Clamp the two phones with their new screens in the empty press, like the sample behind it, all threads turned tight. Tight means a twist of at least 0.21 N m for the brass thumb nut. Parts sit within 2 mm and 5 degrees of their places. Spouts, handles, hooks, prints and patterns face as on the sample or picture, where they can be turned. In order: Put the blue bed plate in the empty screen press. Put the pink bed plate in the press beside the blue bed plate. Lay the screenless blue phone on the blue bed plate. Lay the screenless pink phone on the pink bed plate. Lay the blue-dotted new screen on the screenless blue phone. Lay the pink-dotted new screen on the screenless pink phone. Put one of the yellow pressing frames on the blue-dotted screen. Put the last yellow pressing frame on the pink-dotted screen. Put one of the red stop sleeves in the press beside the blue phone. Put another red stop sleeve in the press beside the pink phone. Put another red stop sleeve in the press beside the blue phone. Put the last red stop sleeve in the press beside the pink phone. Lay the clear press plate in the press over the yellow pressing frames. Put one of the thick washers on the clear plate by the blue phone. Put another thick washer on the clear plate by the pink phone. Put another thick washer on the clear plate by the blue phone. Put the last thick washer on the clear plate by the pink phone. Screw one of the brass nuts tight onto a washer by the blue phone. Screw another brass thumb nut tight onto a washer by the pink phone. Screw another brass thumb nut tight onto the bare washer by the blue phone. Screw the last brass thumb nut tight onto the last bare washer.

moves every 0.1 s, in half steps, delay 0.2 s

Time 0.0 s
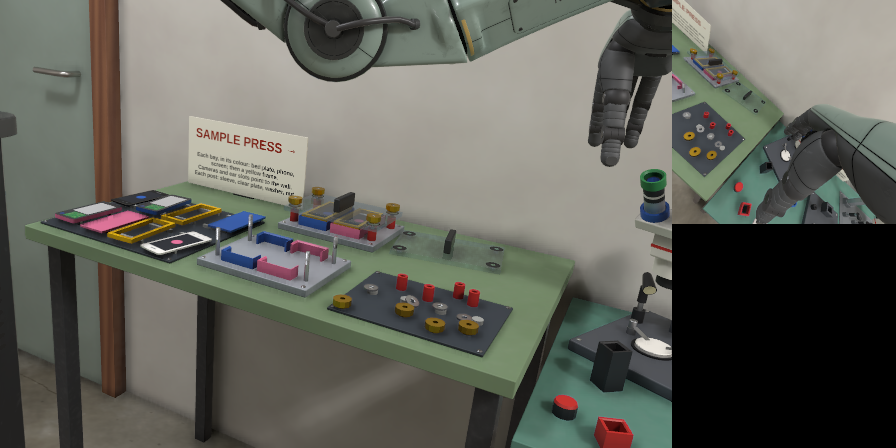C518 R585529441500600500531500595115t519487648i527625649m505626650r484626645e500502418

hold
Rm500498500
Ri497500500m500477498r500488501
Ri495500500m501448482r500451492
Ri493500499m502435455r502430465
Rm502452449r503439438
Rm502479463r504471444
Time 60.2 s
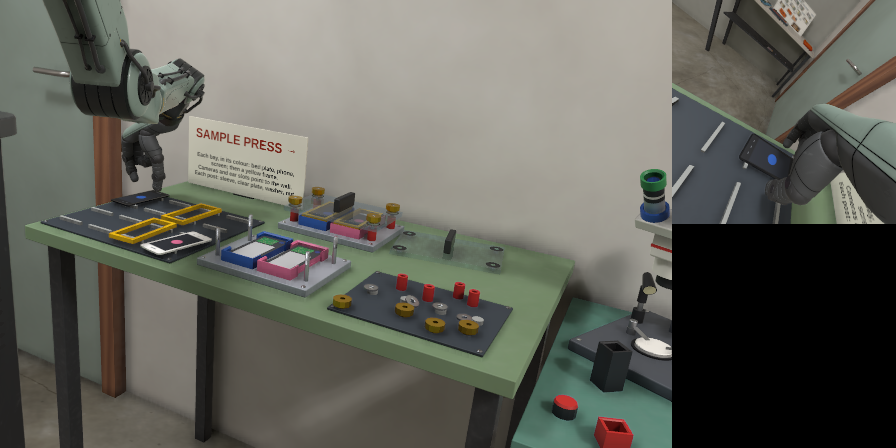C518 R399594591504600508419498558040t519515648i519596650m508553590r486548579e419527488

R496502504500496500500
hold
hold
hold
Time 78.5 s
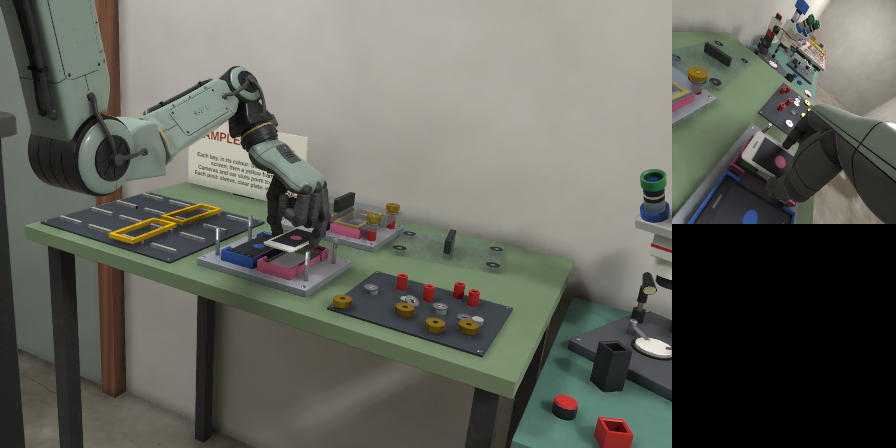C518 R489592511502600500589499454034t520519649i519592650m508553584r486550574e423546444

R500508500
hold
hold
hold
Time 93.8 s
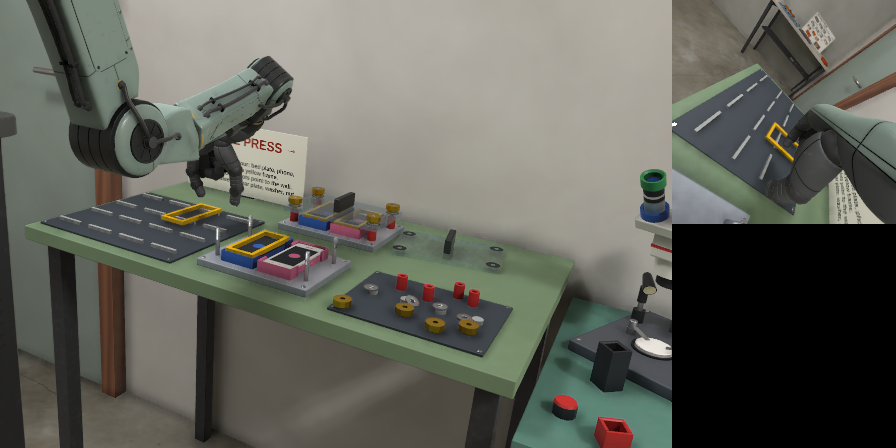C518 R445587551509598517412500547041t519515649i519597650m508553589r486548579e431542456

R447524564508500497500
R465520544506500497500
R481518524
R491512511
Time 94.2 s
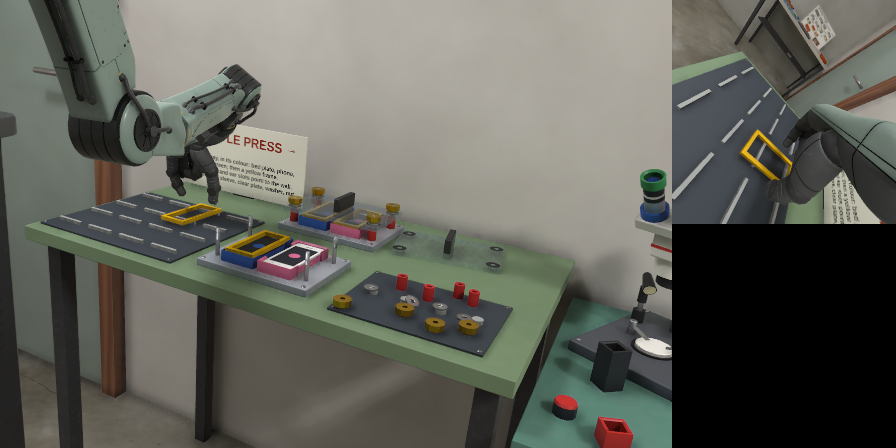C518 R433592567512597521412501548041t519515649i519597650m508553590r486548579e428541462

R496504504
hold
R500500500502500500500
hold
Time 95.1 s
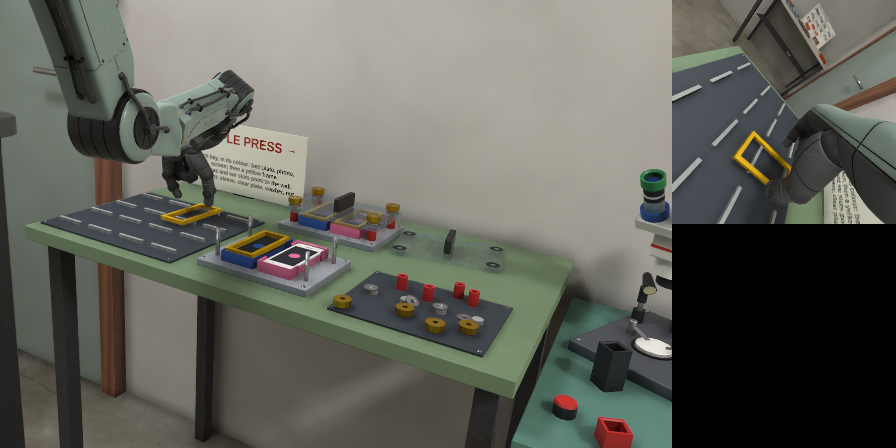C518 R431594569512597523412500548041t519515649i519597650m508553590r486548579e427540464

R500528500
R500522500
R500516500
R500508500
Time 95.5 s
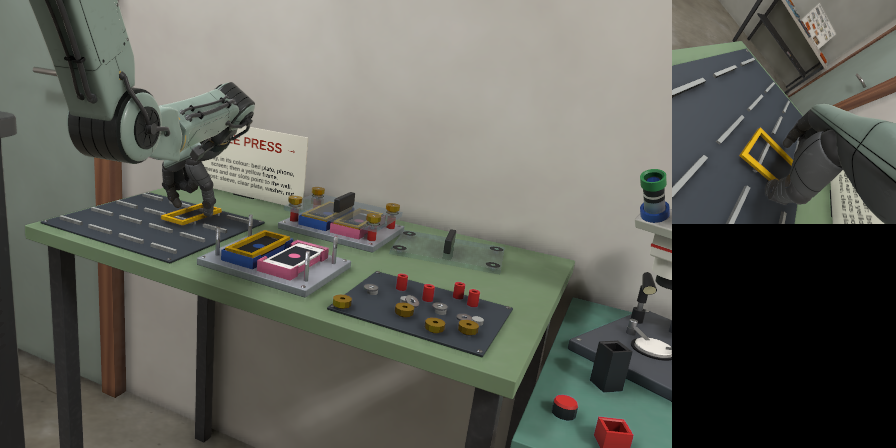C518 R431601569511597523412499548041t519515649i519597650m508553590r486548579e427540464

hold
hold
Rt500504500i500496500
Rt500505500i500495500
Ri500495500
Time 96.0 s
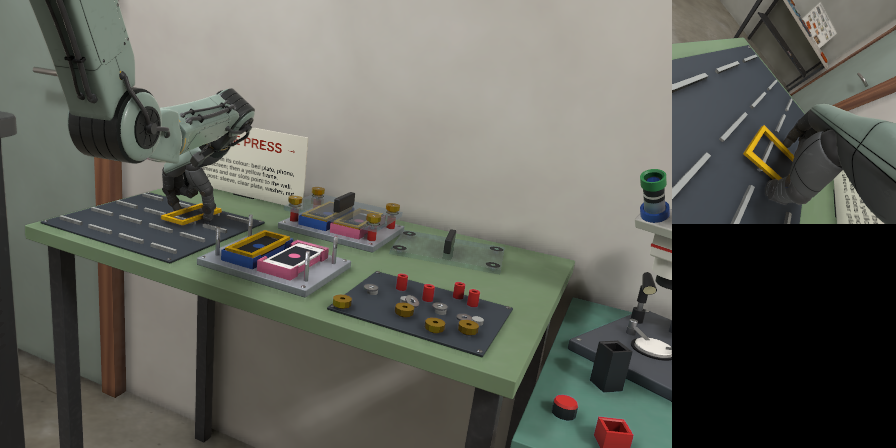C518 R431602569512597523412499548041t519515649i519597650m508553590r486548579e427540464

Rt500504500i500495500
Rt500501500i500497500
Rt501505499i501494499m500500498r500500499
Rt501510499i501491499m500499496r500500496
Ri501491499
Rt501512499i501490499m500500496r500500496
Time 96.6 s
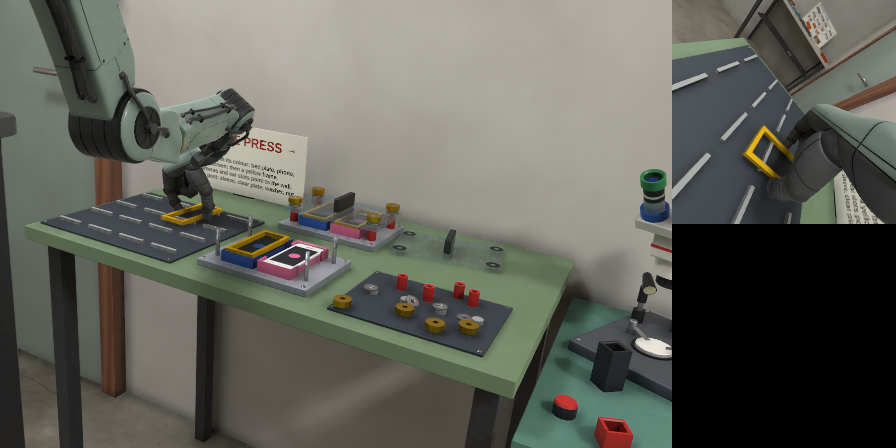C518 R431602569512597523412499548035t519518649i519592650m508553589r486548579e427540464

Ri501489499m500500496r500500497
Rm500500496r500501497
Rm500500496r500501497
hold
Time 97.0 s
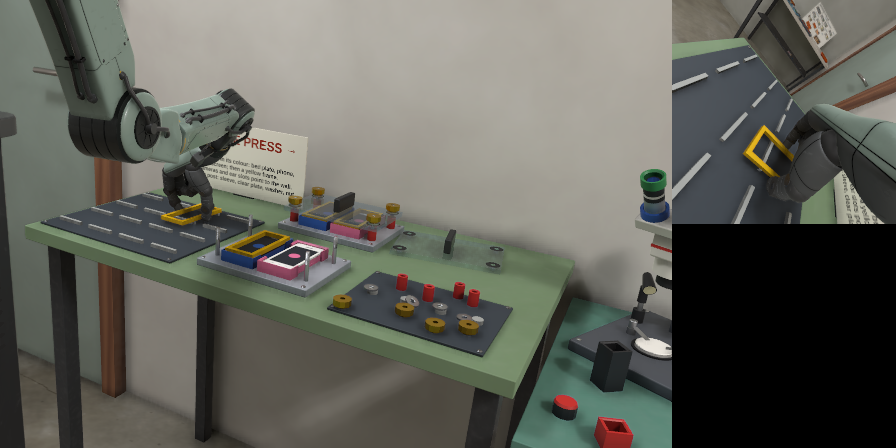C518 R431602569512597523412499548033t520520649i519592650m508552584r486548574e427540464

R500492500m500500496r500501497
R500478500
R502468500t500511498m500500497r500501497
R504466496
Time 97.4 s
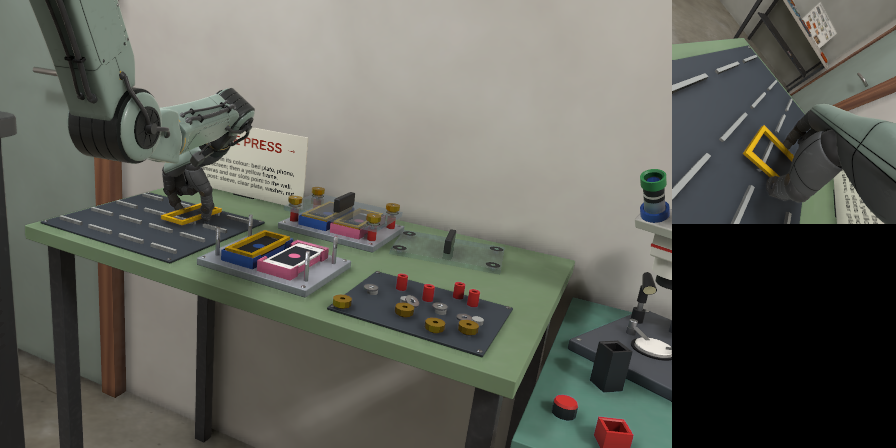C518 R431601569512597523412499548033t520520649i519592650m508552579r486550570e427540464

R511466489m500501498r500501498
R520466478
R534468464
R552472446
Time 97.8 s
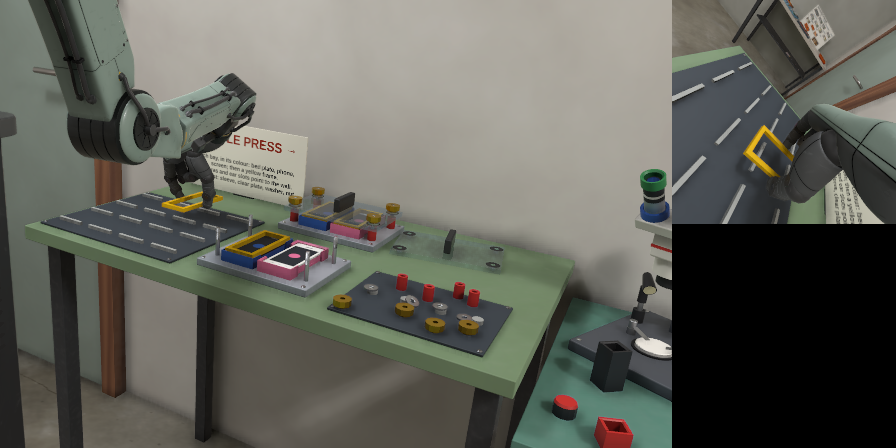C518 R433593567512597523412499548033t519520648i519592650m508553576r486551568e428541462

R563474435498498500500
R569476428
R573482428
R573488428
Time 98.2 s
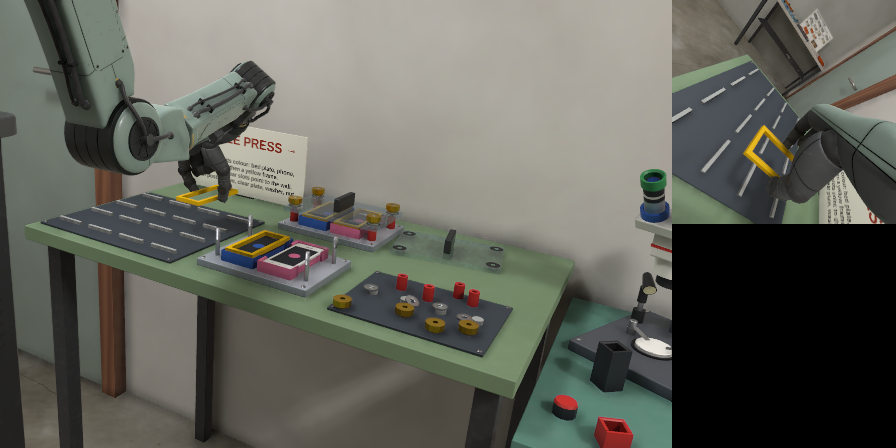C518 R443587557511597523412499547034t519520648i519592650m508553576r486551567e429542456

R572492426
R572494424
R572498424498498500500
R572500426
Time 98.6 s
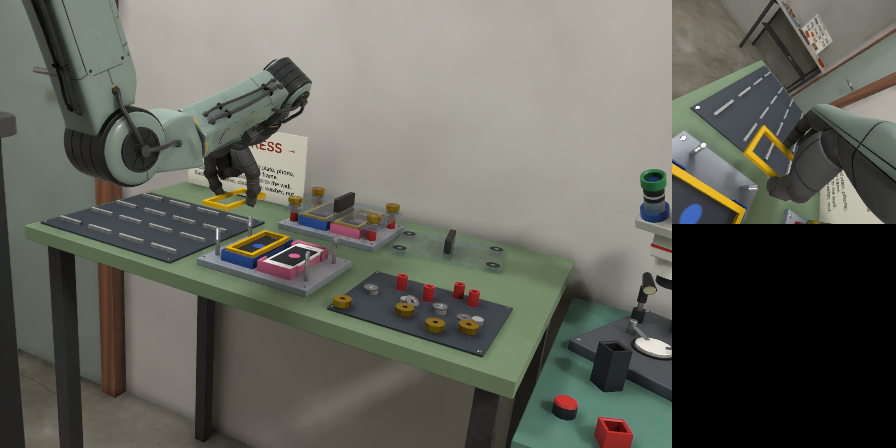C518 R459584541511597523412499547034t519520648i519592650m508553576r486551567e432544449

R572502426
R573502428
R565504433
R554508444
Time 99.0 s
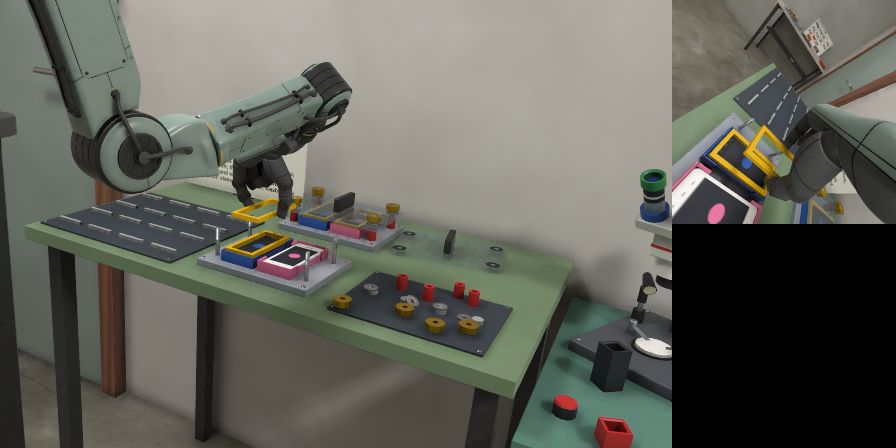C518 R475584524511597524411498546034t519520648i519592650m508553576r486551567e436544445

R538520460
R524536477
R511542491
R504536498
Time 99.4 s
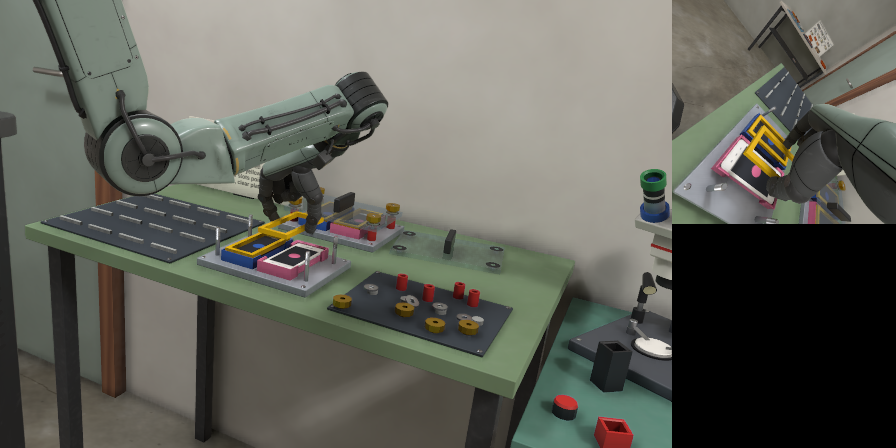C518 R488587511510597523411498546034t519520648i519592650m508553576r486551567e440544442

R500524500
R500512500
R500504500
hold
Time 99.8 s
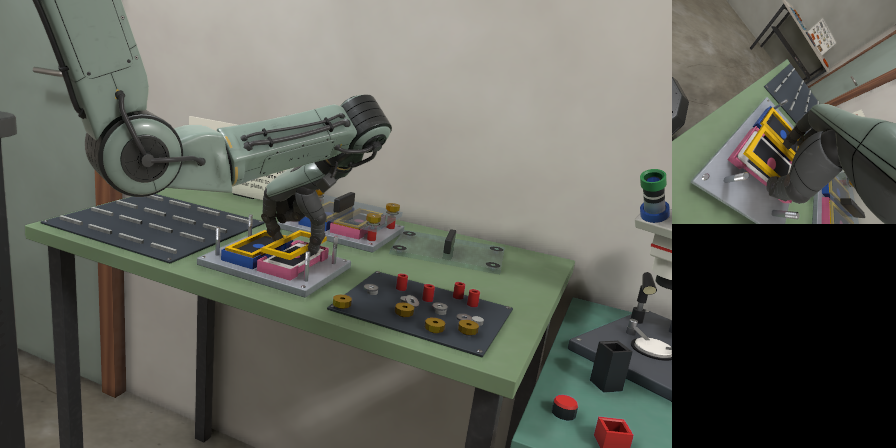C518 R489594511511597523411499546034t519520648i519592650m508553576r486551567e440544442

hold
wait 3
R500508498500498500500
R500514498
R500514500
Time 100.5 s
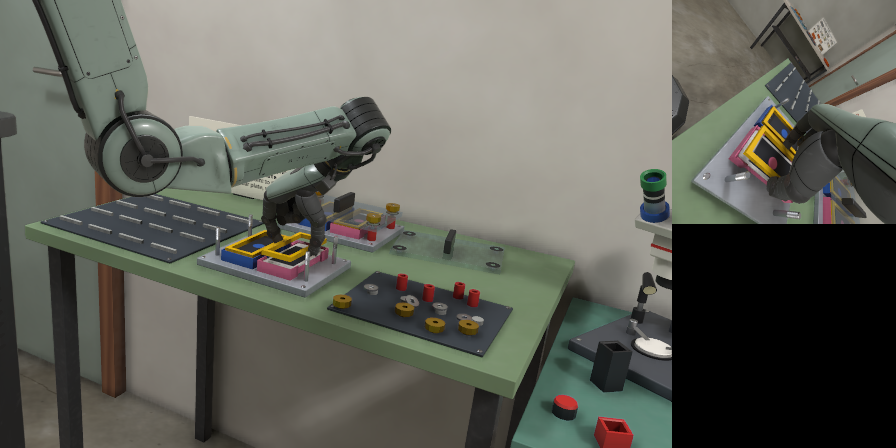C518 R489594511511597523411499546034t519520648i519592650m508553576r486551567e440544442

R500512500
R500508500
hold
hold
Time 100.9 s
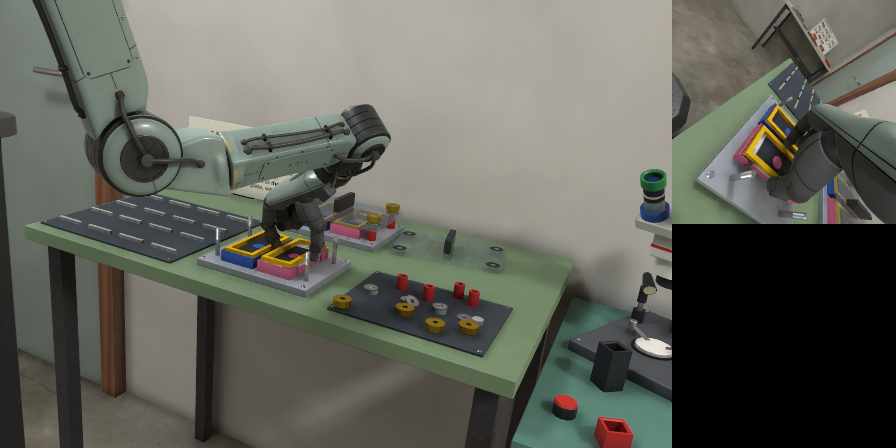C518 R489597510511597523411499546034t519520648i519592650m508553576r486551567e440544442

R502500498t500507500i501491499m500501500
R504500498t500502500i500497500m500501500
Rt500499500i501500500m500499500
R502498500i501500500m500499500
R502482500t500498500i500500499
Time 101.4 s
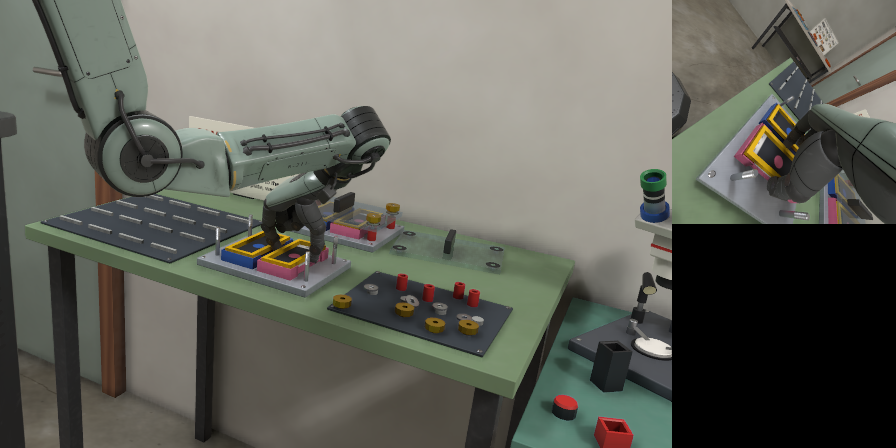C518 R489598510511597523411499545034t519520649i519593650m508554576r486551567e440544442

R502462500i499500500
R508450497500508502500t500497500i499503500
R514446496499518506500t501502500i500498500m500500514r500497513
R522460496499526508500t501506500i501494500
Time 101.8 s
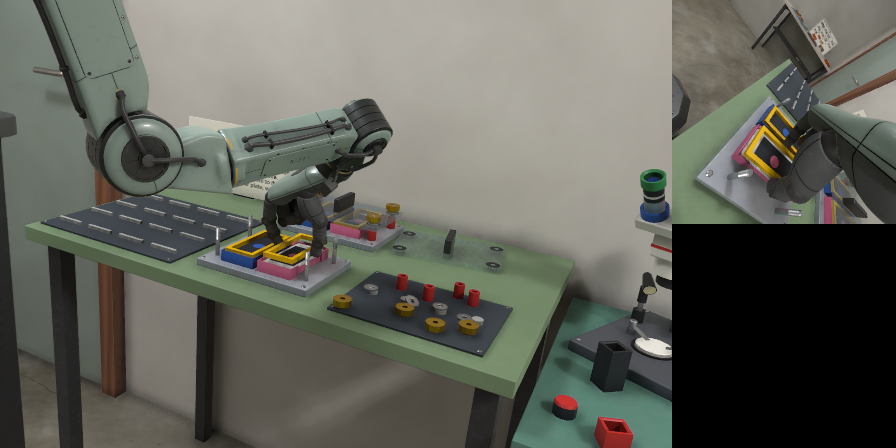C518 R489593510511597523411499546037t519518648i519594650m508553576r486551567e440544442

R531480493499532510500t501510500i501490500
R535490492499534510500t500511500i501489500
R537494492499534508500t500509500i500494500
R537498490497534508500t500502500i500495500
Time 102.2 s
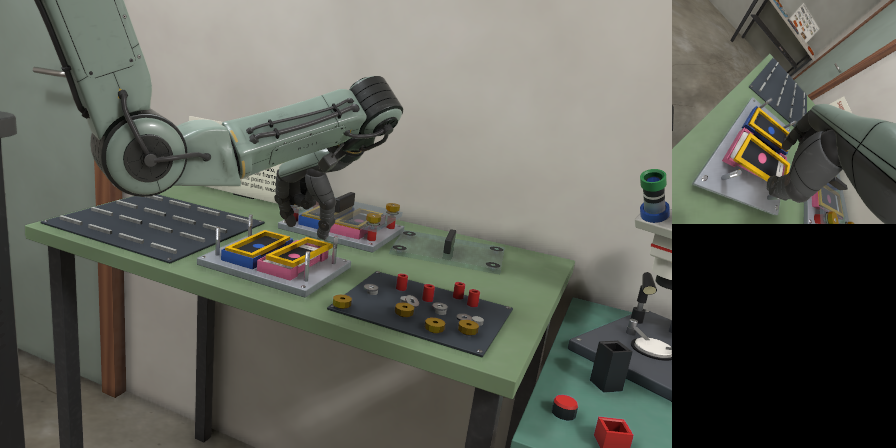C518 R494585509509598520421495562030t520522649i520589650m508553589r486548579e442543441

R539498490497536508500t500502500i500497500
R539500490497536508500i500496500r500500499
R539502490497536506500t500506499i501493498m500500498r500501497
R539502490499534506500t500501500i500499500m499500500r501500500
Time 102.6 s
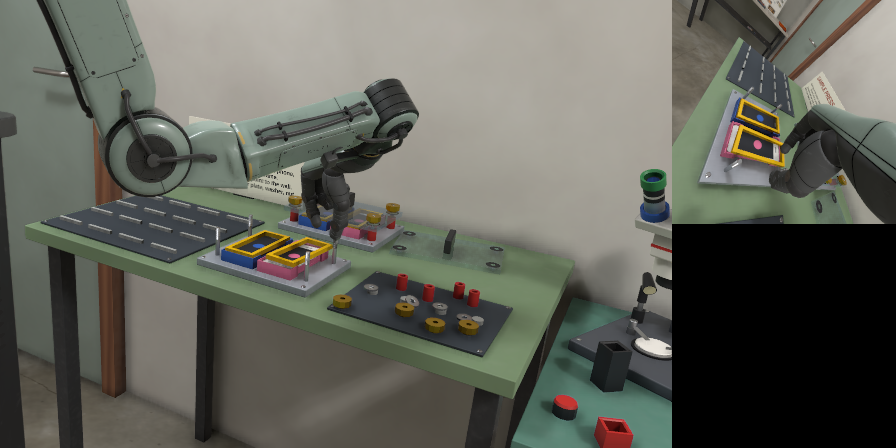C518 R503584507507598516441491581019t520529649i520582650m508553590r486548580e444543440

R539502490499534506500i500502500
R537506492496536504500t500499501m500500501
R537508492496536504500
R537508490496534504500
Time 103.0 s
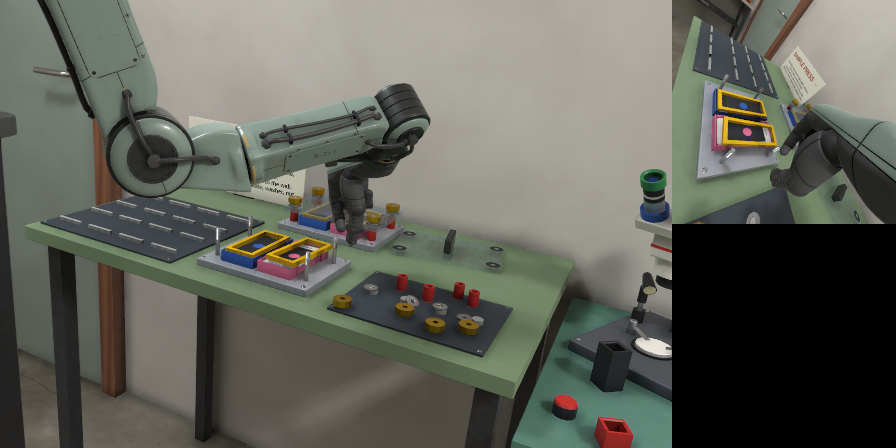C518 R513585504505599512469490595016t520532648i520580650m508553589r487548580e445543438

R537508490496536504500
R537510490496536504500
R537510490494536505500
R539510492494536503500
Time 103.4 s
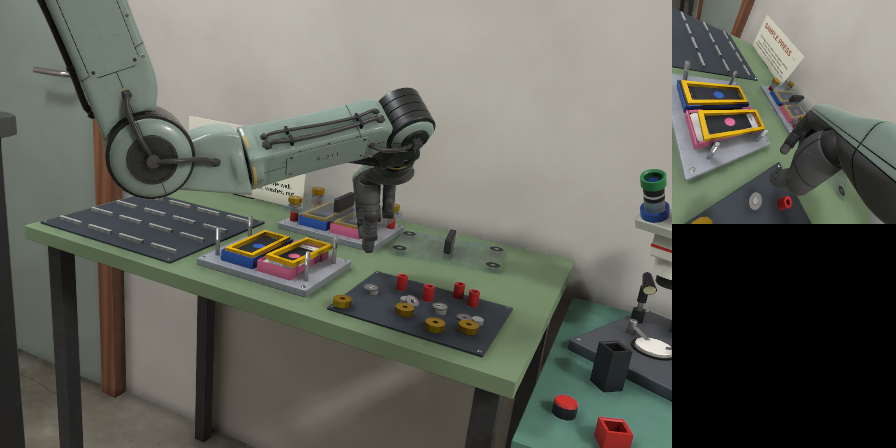C518 R520586502503600508494492599016t520532649i520581650m508553590r487548580e446543438

R537512492496536502500
R537514492496536502500
R535514492494534501500
R529510493494528501500
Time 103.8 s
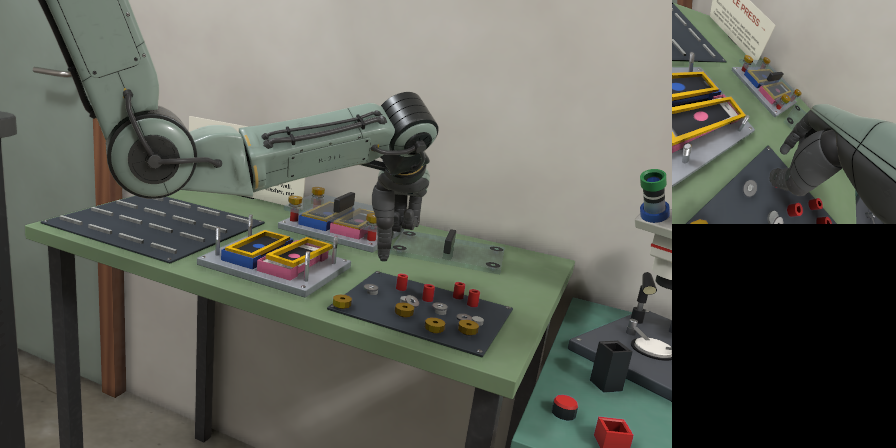C518 R529589500501600504522496598016t520532649i520581650m508553590r487548580e446542438

R523508493496522500500
R514506496498514500500
R506502497500506498500
R502500500500502498500
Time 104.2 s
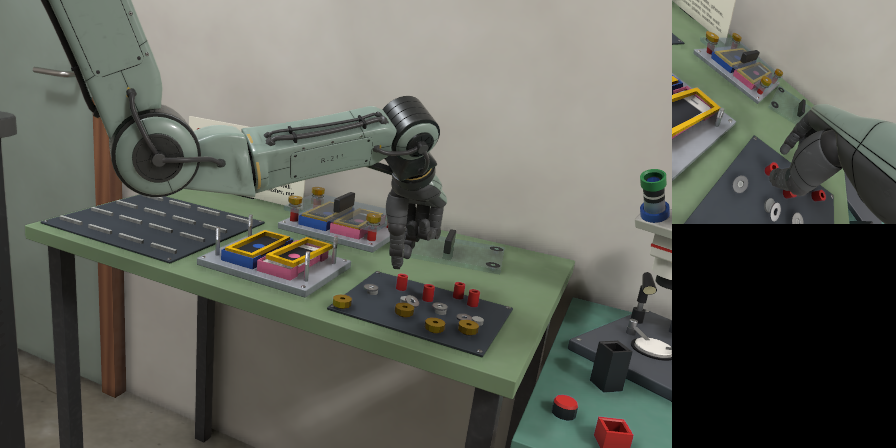C518 R536592498499600500544500590016t520532649i520581650m508553590r487548580e447542438

hold
hold
hold
hold
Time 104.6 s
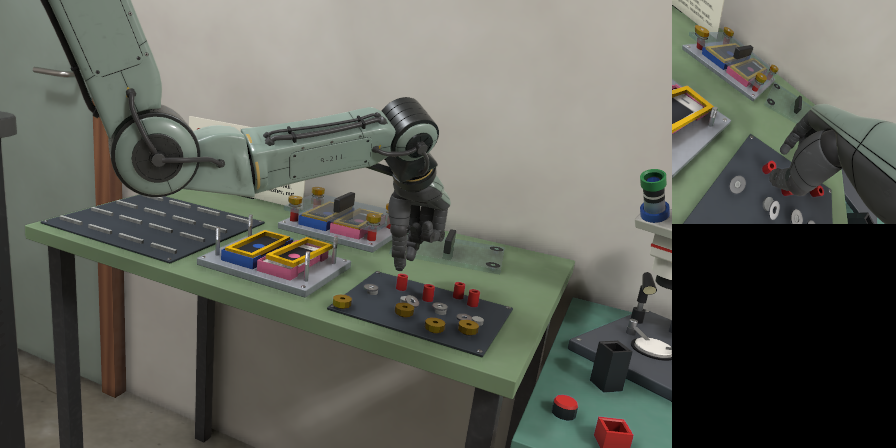C518 R536592498500600500546500589016t520532649i520581650m508553590r487548580e447542438

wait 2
R500498500e502512500
Re502520500
Re502524502
Re504524502
Re504528502
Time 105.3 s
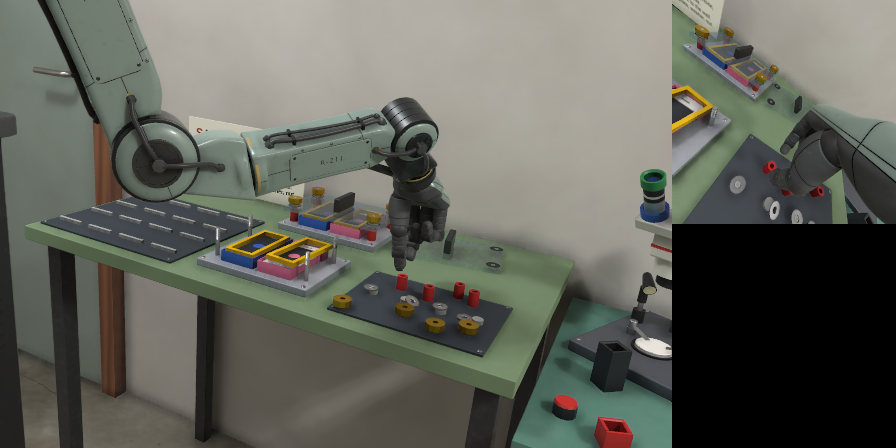C518 R536592498500600500545500589016t520532649i520581650m508553590r487548580e447544438

Re506532503
Re508536503
R500498500e508536503
Re510536503
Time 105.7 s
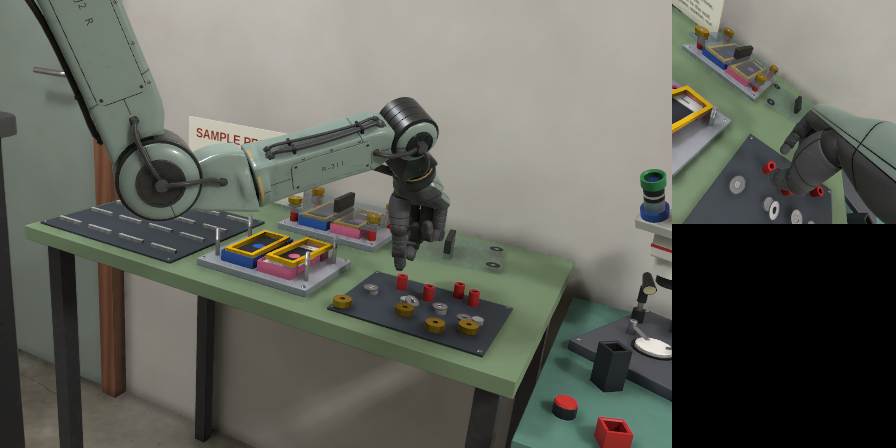C518 R536592498500600500545500589016t520532649i520581650m508553590r487548580e449553439

Re513536505
Re513536505
Re513534505
Re513534505
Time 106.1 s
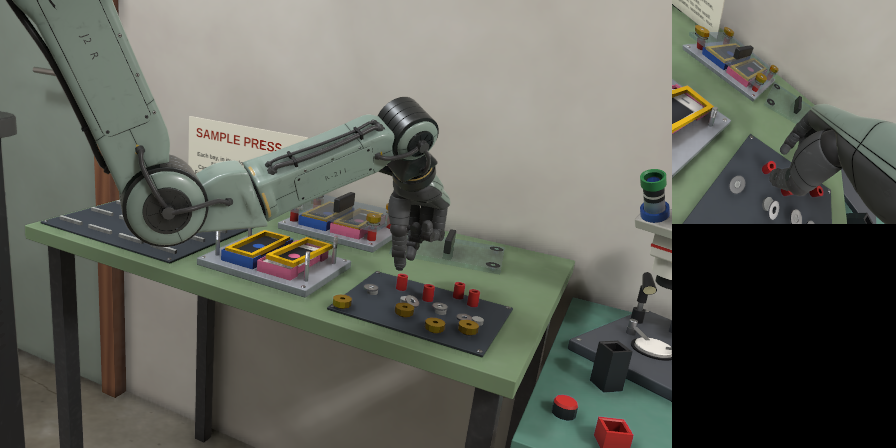C518 R536592498500600500545500589016t520532649i520581650m508553590r487548580e450559439

R500500500e515534504
Re513530505
Re511524505
Re510518503
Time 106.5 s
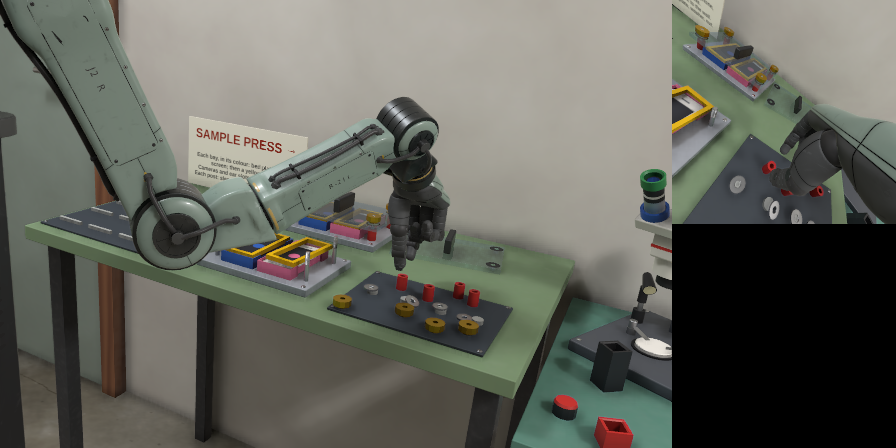C518 R536592498500600500546500589016t520532649i520581650m508553590r487548580e453567440

R500502500e508516503
Re506512501
hold
hold
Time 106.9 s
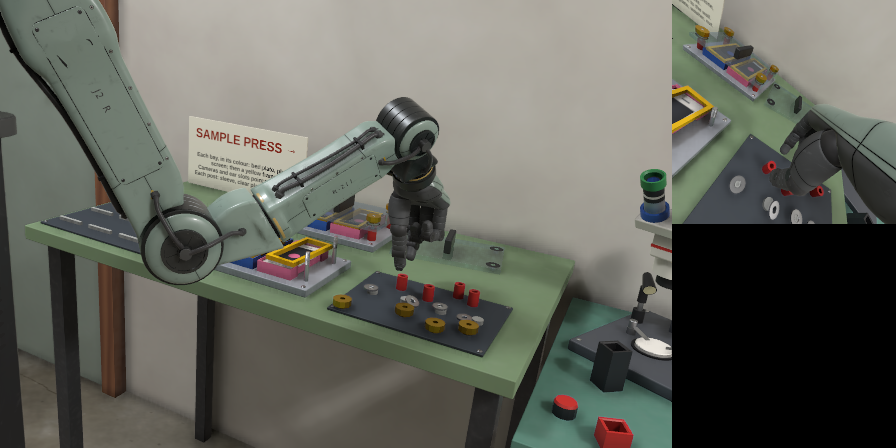C518 R536592498500600500545500589016t520532649i520581650m508553590r487548580e455572441

hold
hold
R498514502
R498526502502498500500
R500530502504496500500
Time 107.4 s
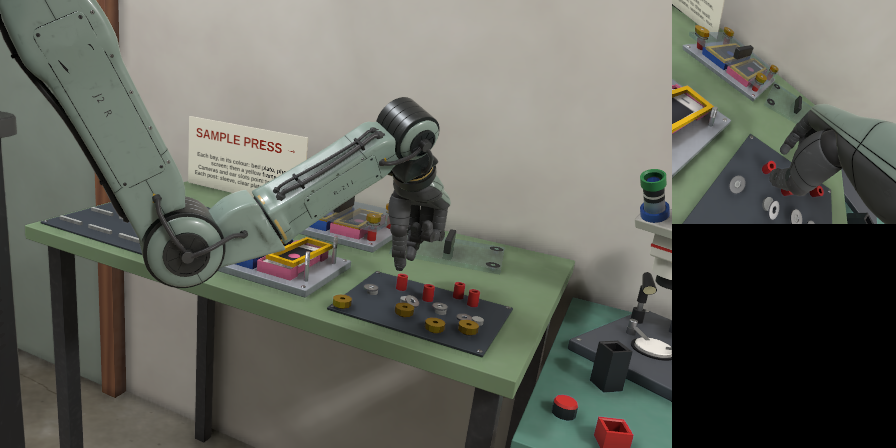C518 R536592498500600500545500589016t520532649i520581650m508553590r487548580e455572441

R500530500502496498500
R500526500
R500518500
R500508500502500500500
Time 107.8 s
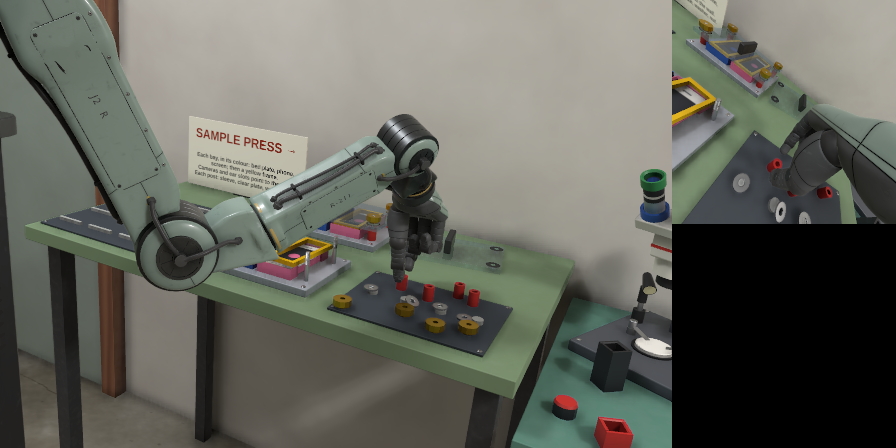C518 R536599498500600501543499590016t520532649i520581650m508553590r487548580e453574440

hold
R500500500
Rt500504500i500499500
Rt500507499i500496500
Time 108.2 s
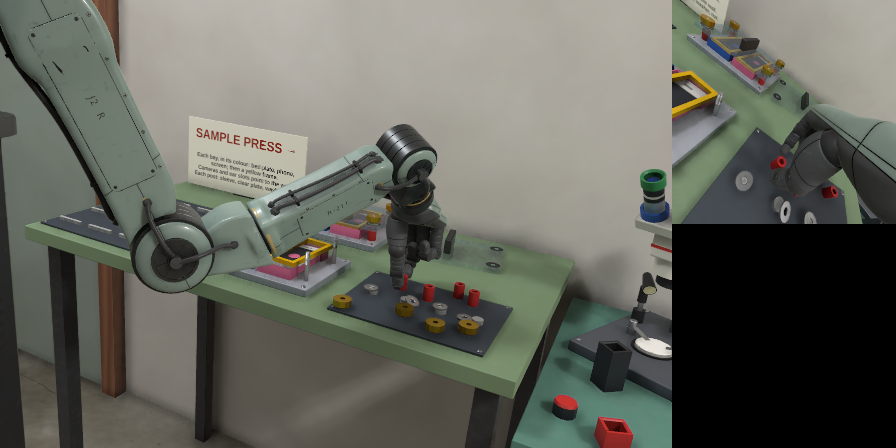C518 R536600499501600502543498590016t520532649i520581650m508553590r487548580e452574440

hold
Rt500505500i500496500
Rt500503500i501496500
Rt500503500i501496500
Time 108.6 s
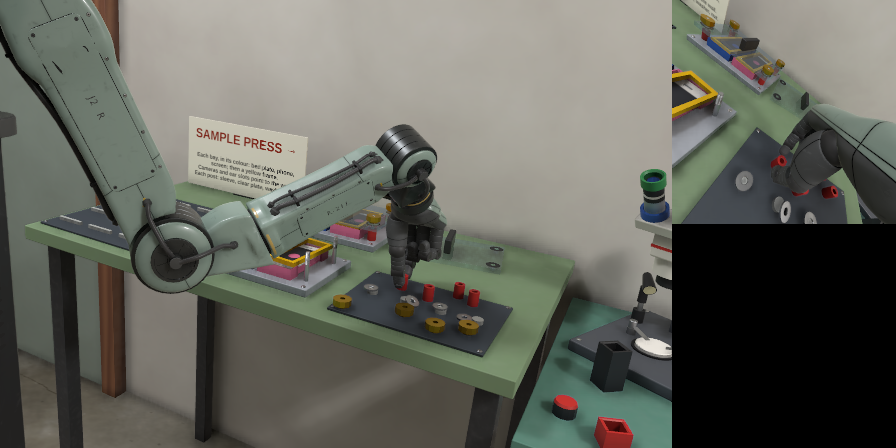C518 R536600499501600502543498590008t520538648i521578650m508553589r487548580e452574440

Rt500504500i501496500
Rt499500500i499500500
Rt500503499i500496499m500500499r499500499
Rt501505498i501494498m500499496r500500496
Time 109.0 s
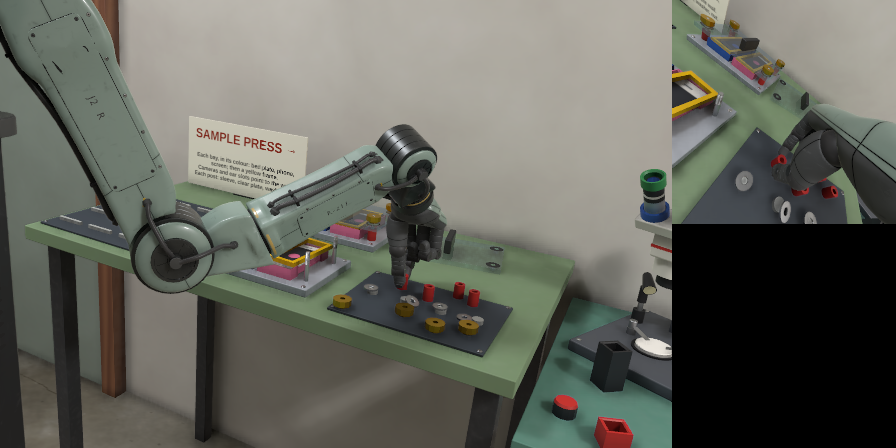C518 R536600499501600502543498590004t520540649i521574650m508553589r487548580e452574440

Ri501494498
Rt501506498i501494498m500500496r500500496
Ri500495499m500500496r500500497
Rm500500496r500500497
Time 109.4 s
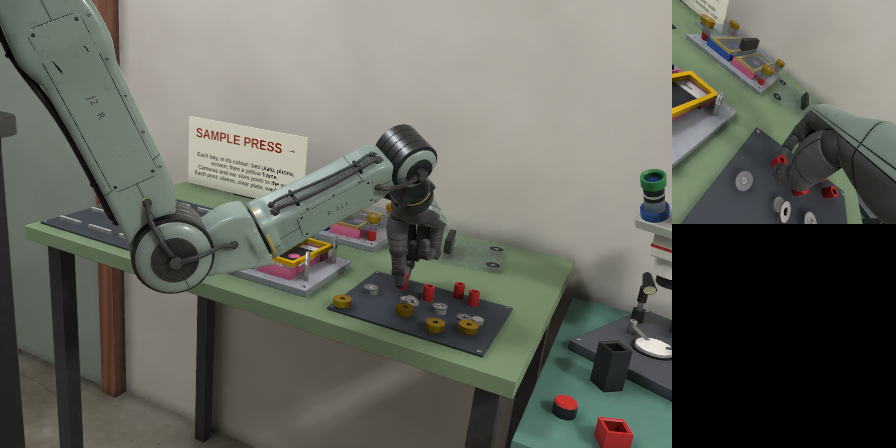C518 R536600499501600502543498590003t519541648i521573650m508552586r487548576e452574440

Rt501506499m500500496r500500497
R500498500m500500496r500501497
R500486500
R498472500m500501497r500501498
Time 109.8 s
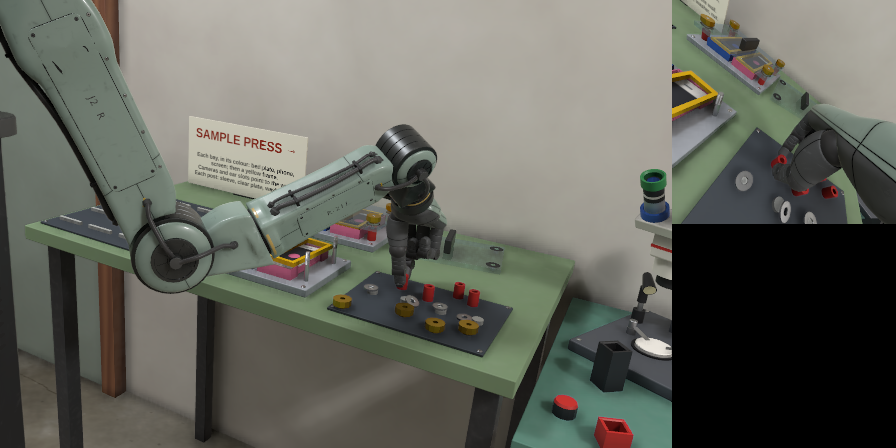C518 R536600499501600502543498590003t519541648i521573650m508553581r487548572e452574440

R496466502
R492466505r500501498
R485468508
R473468515
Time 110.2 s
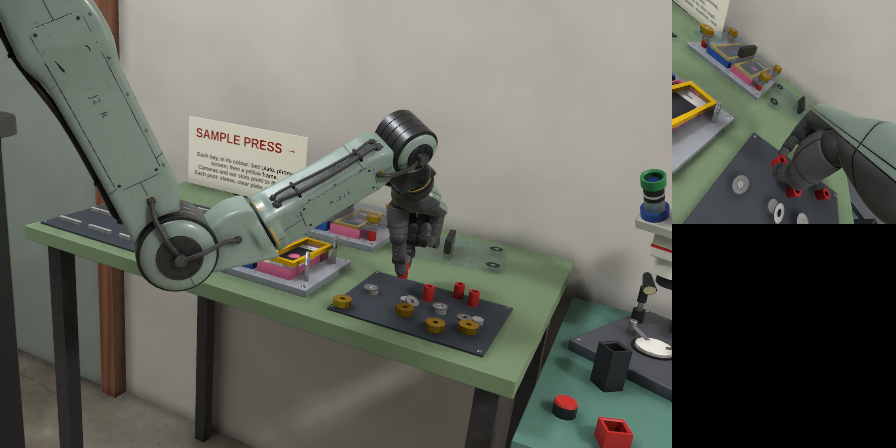C518 R536594499501600502543498590003t519541648i521573650m508554578r487549570e453573440

R453468527
R434468537
R422474543
R419478547500502500500
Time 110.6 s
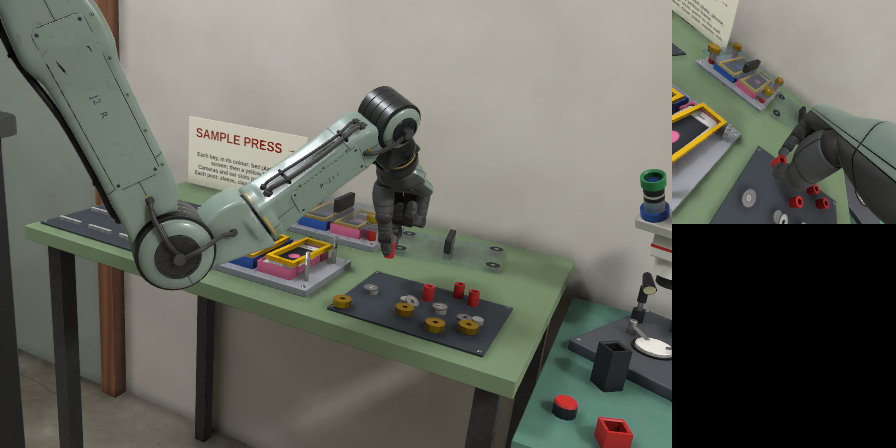C518 R525586504501600502543498590003t519541648i521573650m508554578r487550569e450574442

R415484548
R415490548500502502500
R413494548
R413498548
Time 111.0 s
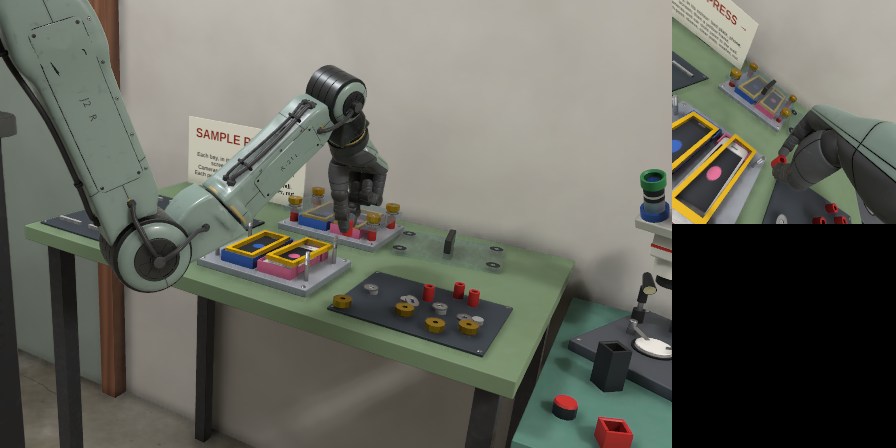C518 R509583513501600502545498590003t519541648i521573650m508554578r487550569e443576444

R415500550
R415500550
R413500550500502502500
R415500548
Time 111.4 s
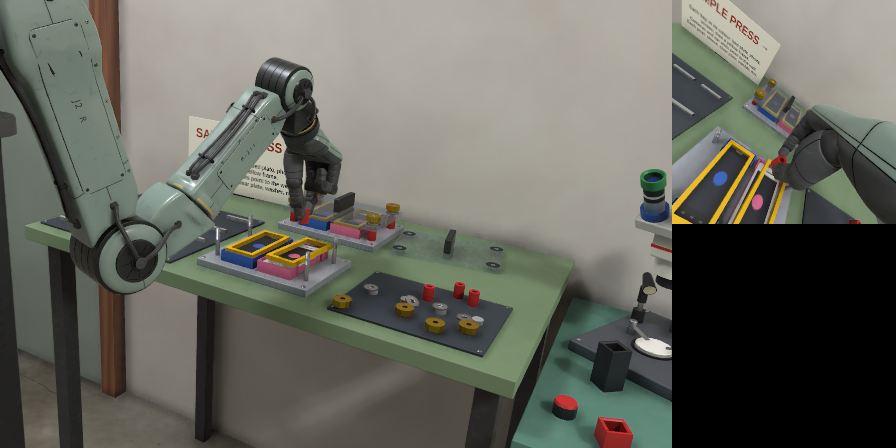C518 R489582524501600502545498589003t519541648i521573650m508554578r487550569e434578445

R420500543
R432502538
R456508525
R479512512
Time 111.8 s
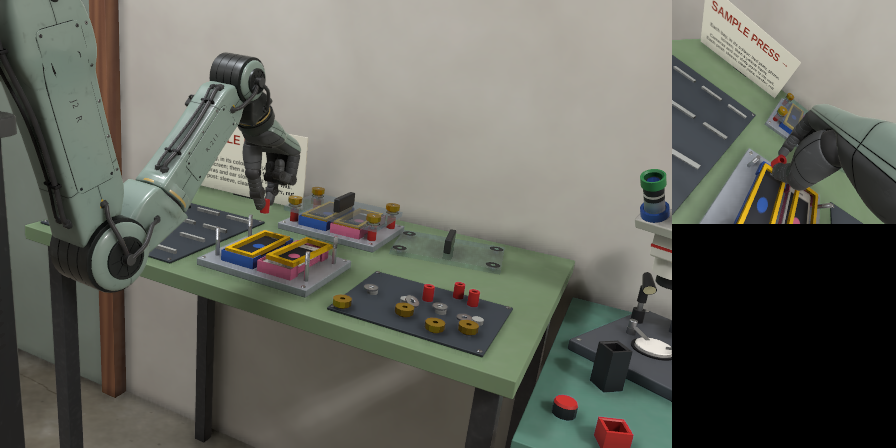C518 R471582534501600501546498589003t519541648i521573650m508554578r487550569e427579446

R490510505
hold
hold
R500500500
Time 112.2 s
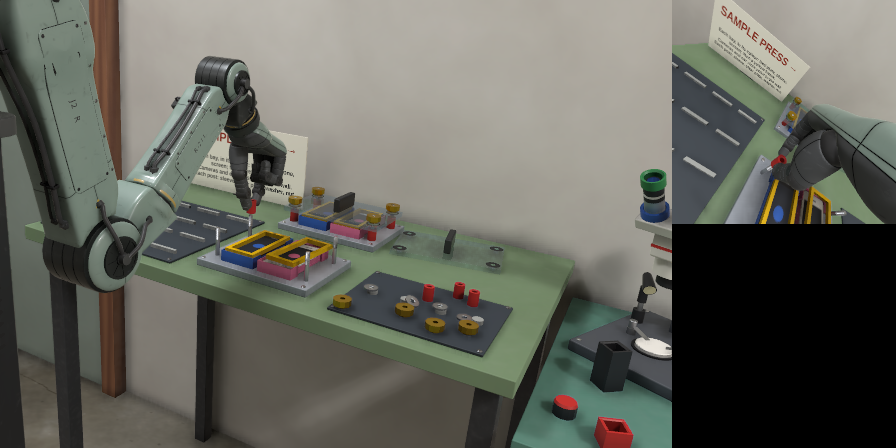C518 R466584537500600502546498589003t519541648i521573650m508554578r487550569e425579446

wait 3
R500508500
R500516500
R500524500
R500532500
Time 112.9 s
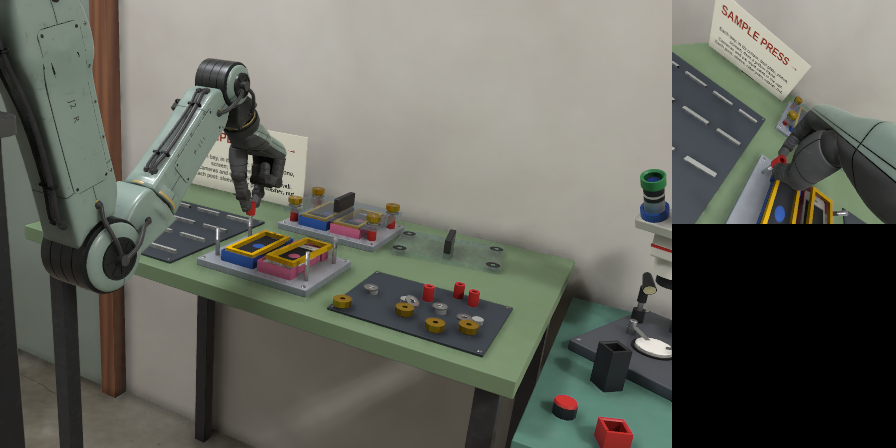C518 R466585537500600502546498589003t519541648i521573650m508554578r487550569e425579445

R500540500
R500544500
R500538500
R500530500
